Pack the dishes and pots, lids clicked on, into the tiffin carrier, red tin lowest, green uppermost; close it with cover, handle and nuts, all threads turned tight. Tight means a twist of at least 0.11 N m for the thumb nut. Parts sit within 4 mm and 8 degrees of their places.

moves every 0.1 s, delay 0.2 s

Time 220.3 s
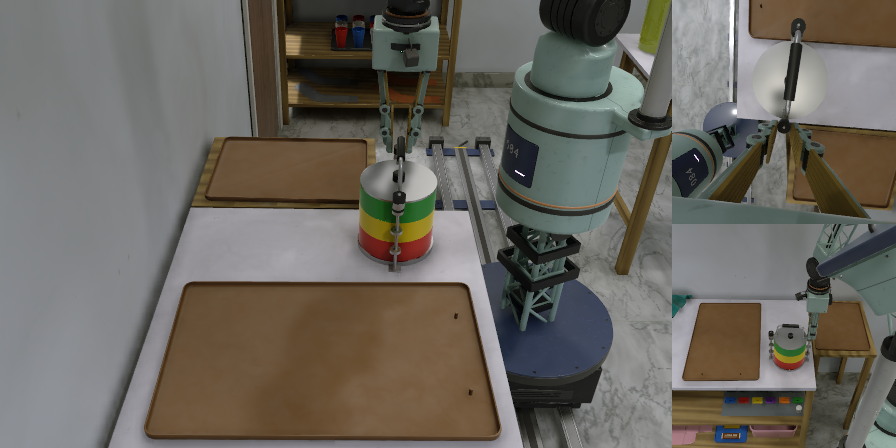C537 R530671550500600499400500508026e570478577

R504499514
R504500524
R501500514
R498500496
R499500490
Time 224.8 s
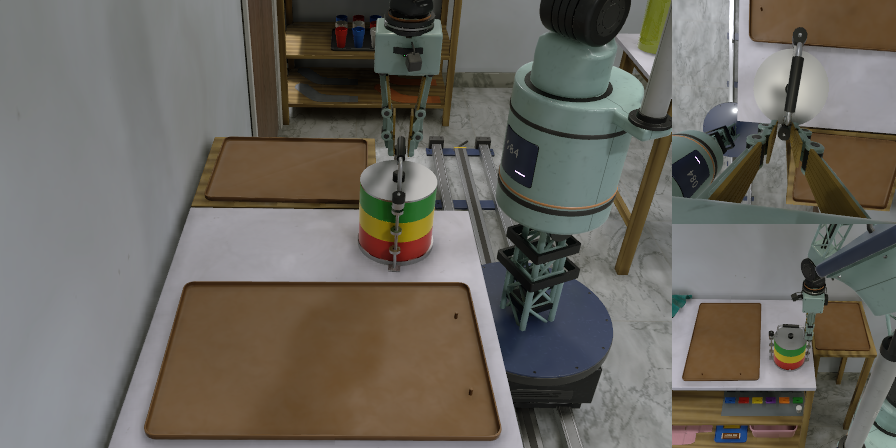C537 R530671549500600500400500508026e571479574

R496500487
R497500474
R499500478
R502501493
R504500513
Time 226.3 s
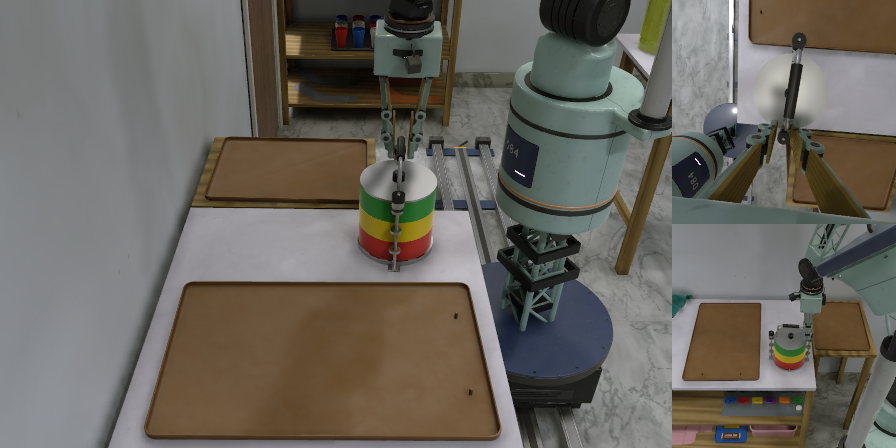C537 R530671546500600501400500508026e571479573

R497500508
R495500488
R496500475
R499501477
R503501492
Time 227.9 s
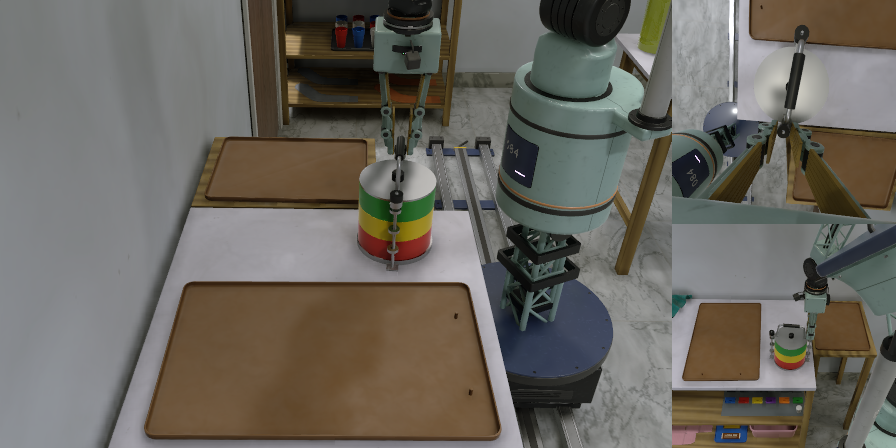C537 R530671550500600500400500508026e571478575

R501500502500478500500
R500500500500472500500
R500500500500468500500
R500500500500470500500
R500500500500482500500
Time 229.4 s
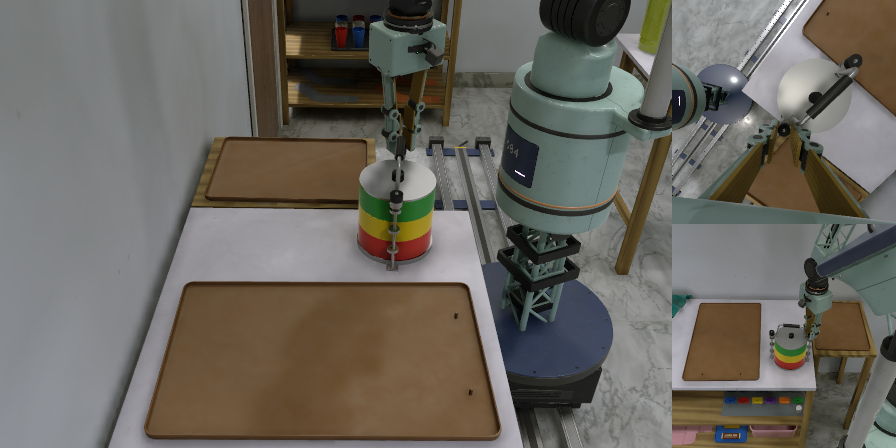C537 R530671550500600500413500450024e571478576

R500500500500514500500
R500500500500525500500
R500500500500531500500
R500500500500533500500
R500500500500533500500
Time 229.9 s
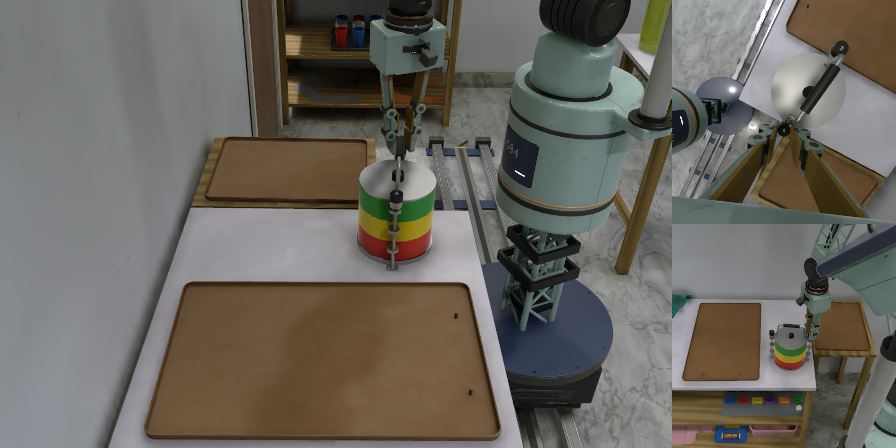C537 R530671550500600500404500473024e571478576

R500500500500532500500
R500500500500532500500
R500500500500533500500
R500500500500533500500
R500500500500531500500
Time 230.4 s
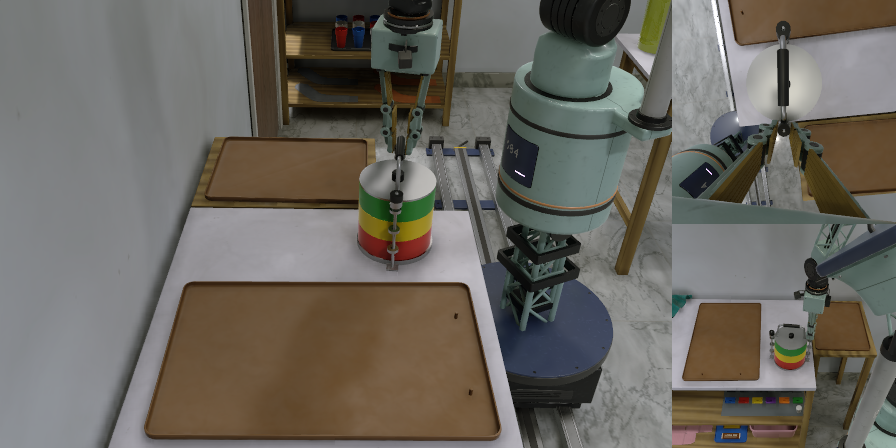C537 R530671550500600500407500538024e571478576

R500500500500519500500
hold
hold
R500500500500500500510
R500500500500500500508
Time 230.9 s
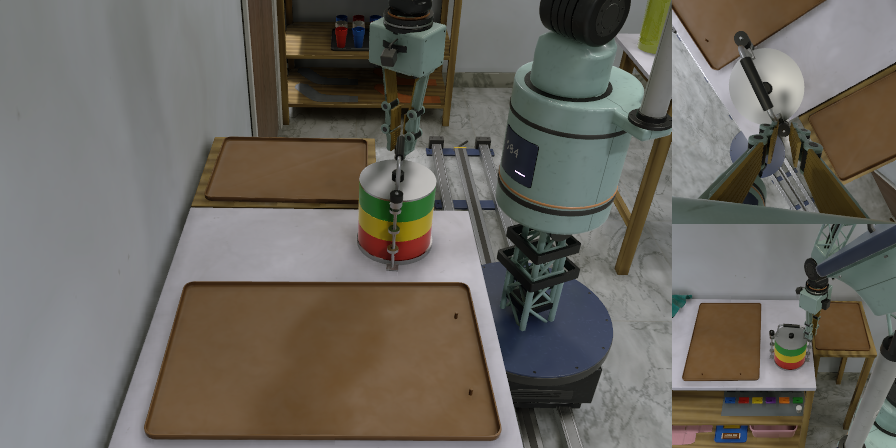C537 R530671550500600500422500563022e571478576

hold
hold
R500500500500497500500
R500500500500483500500
R500500500500468500500
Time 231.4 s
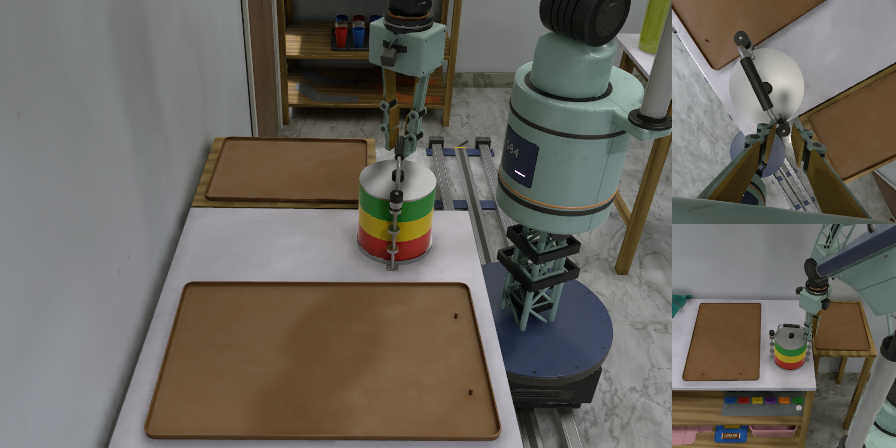C537 R530671550500600500422500562030e571478576

R500500500500461500500
R500500500500460500500
R500500500500461500500
R500500500500473500500
hold
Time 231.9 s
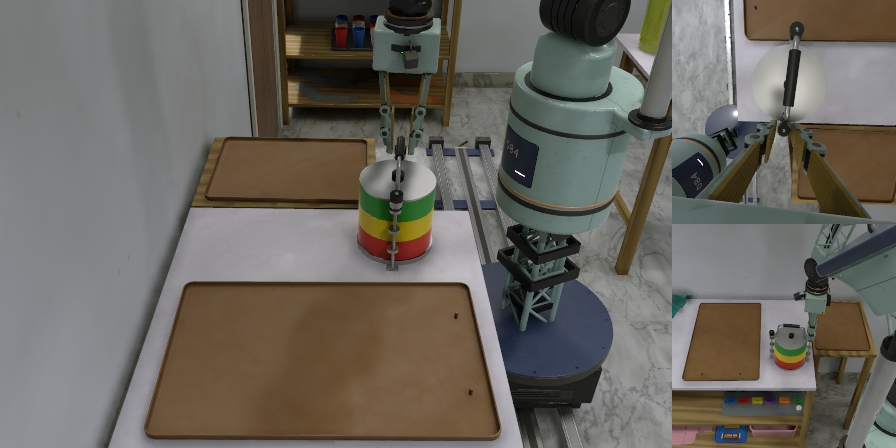C537 R530671550500600500400500499030e571478576

hold
R500500500500500500482
hold
hold
hold
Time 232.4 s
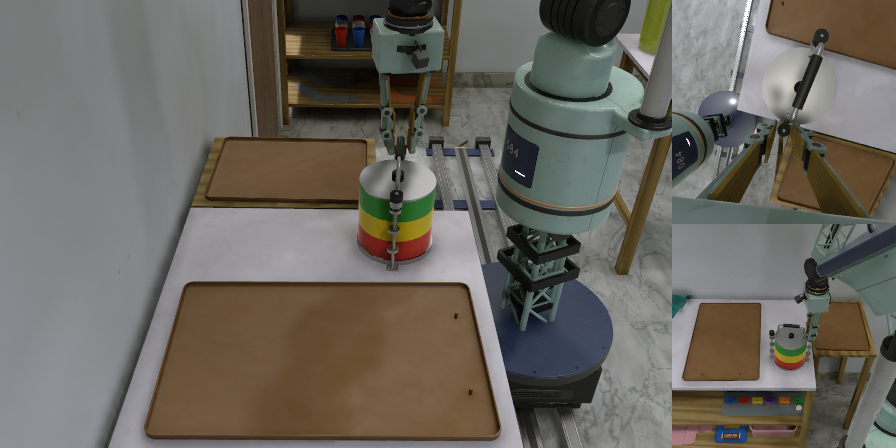C537 R530671550500600500401500489029e571478576

hold
hold
R500500500500501500500
R500500500500512500500
R500500500500526500500
R500500500500534500500
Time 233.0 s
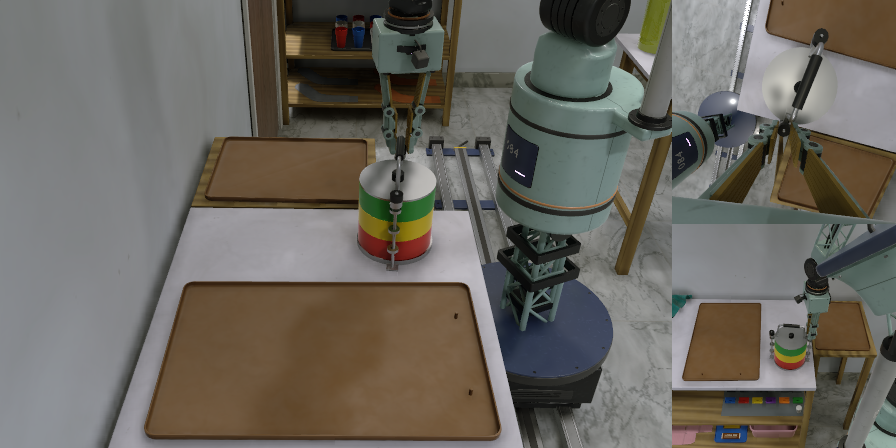C537 R530671550500600500400500495022e571478576

R500500500500536500500
R500499500500537500500
R500499500500536500500
R500499500500525500500
R500499500500511500500
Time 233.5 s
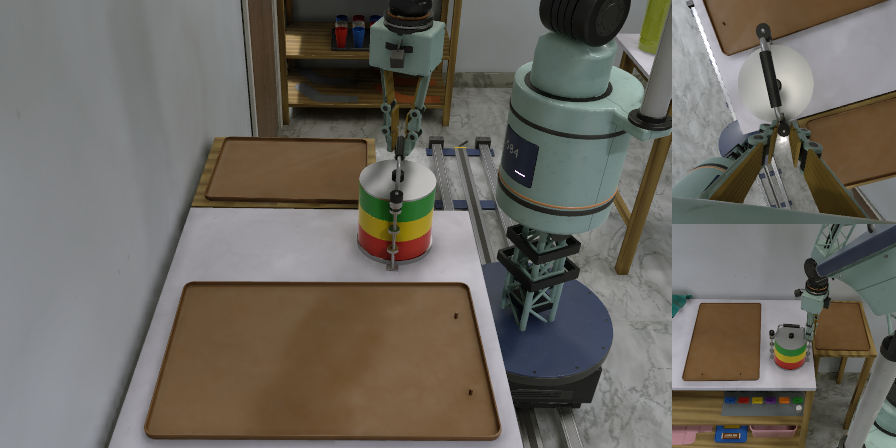C537 R530671550500600500416500555022e571478576

hold
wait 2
R500500500500502500510
R500500500500502500509
hold
hold
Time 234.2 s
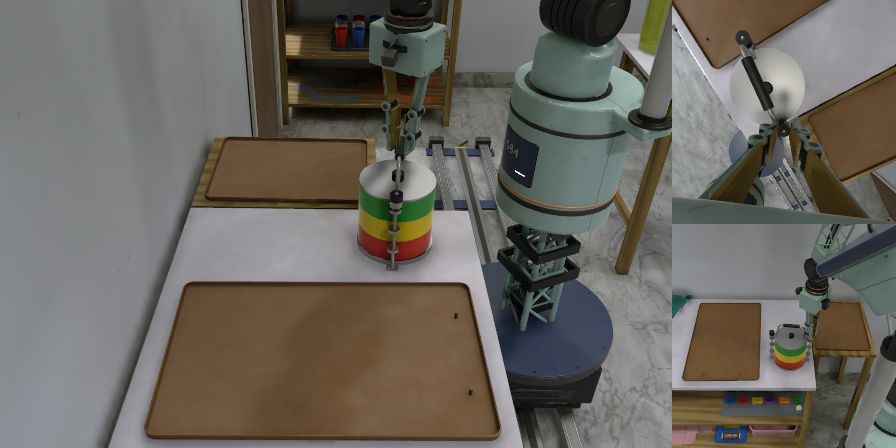C537 R530671550500600500421500561023e571478576

hold
hold
hold
hold
hold
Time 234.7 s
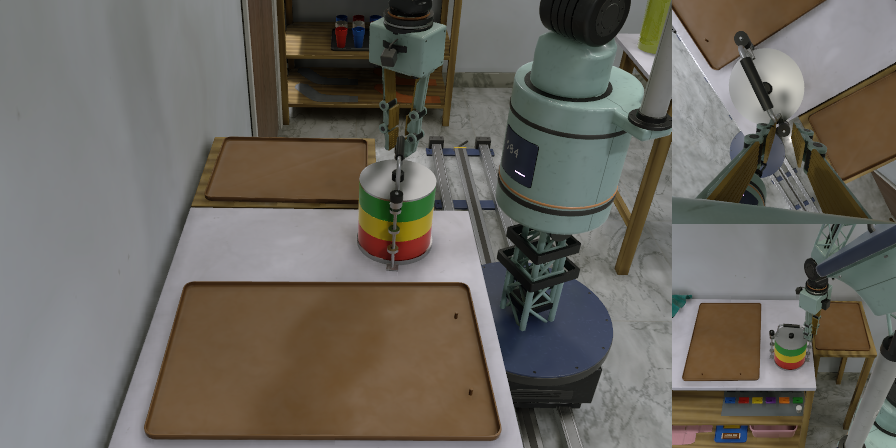C537 R530671550500600500422500563032e571478576

R500487500
R500473500
R501459501
R500454500
R500452500
R501457500
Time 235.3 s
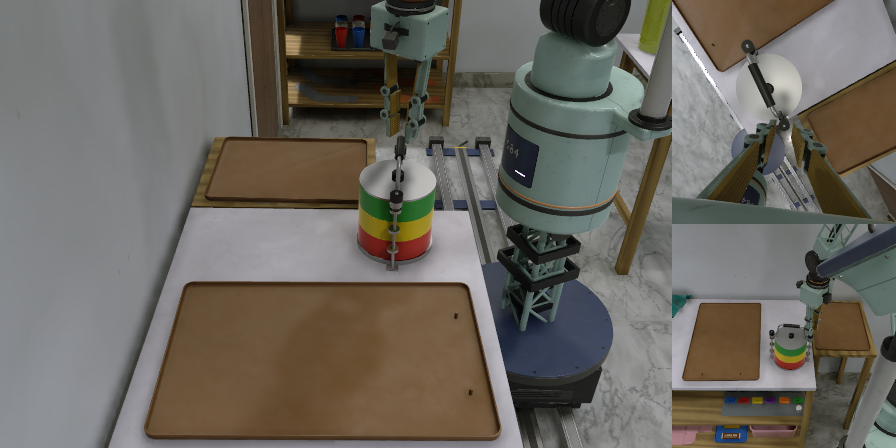C537 R530658550500600500422500563032e585471584

R499468499
R500478500
R499489500
R500497500
hold
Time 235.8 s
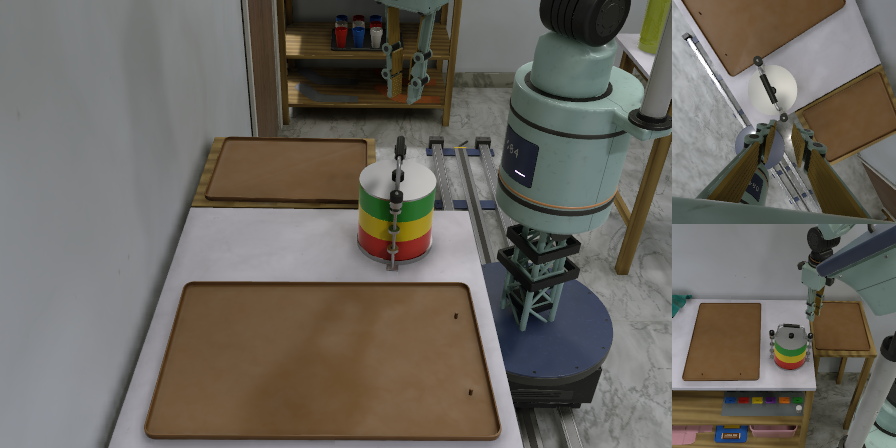C537 R530641550499600500422500563032e596467592

hold
hold
hold
hold
hold
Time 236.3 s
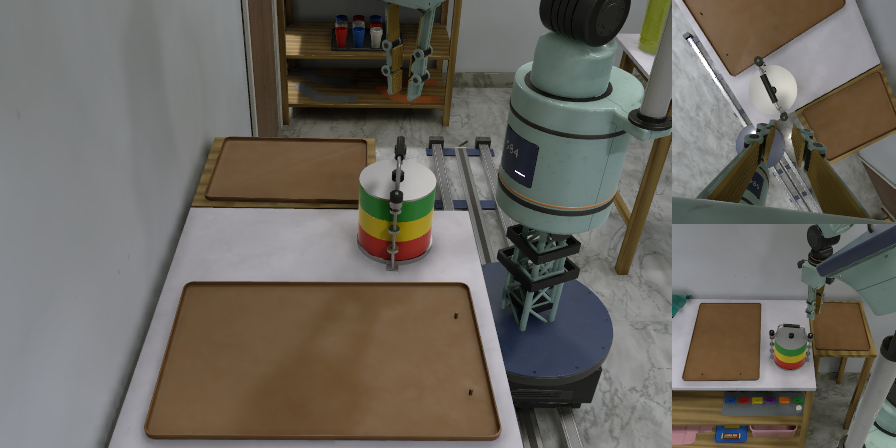C537 R530640550500600500422500563032e597467592

hold
hold
hold
hold
hold
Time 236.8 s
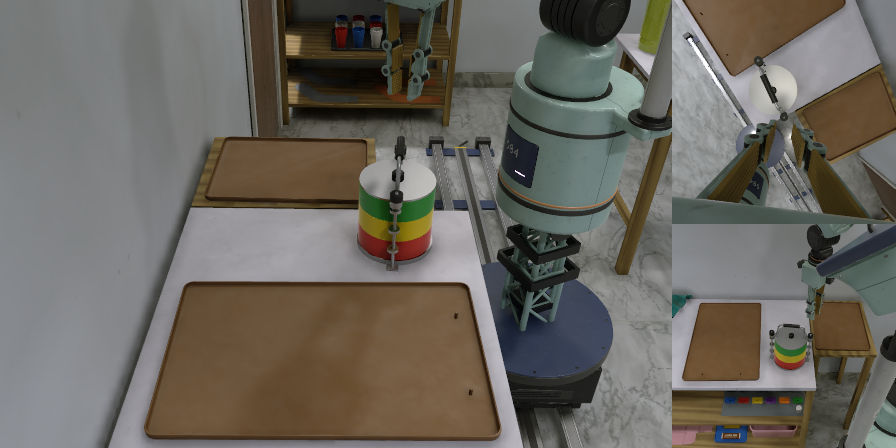C537 R530640550500600500422500563032e597467592

done
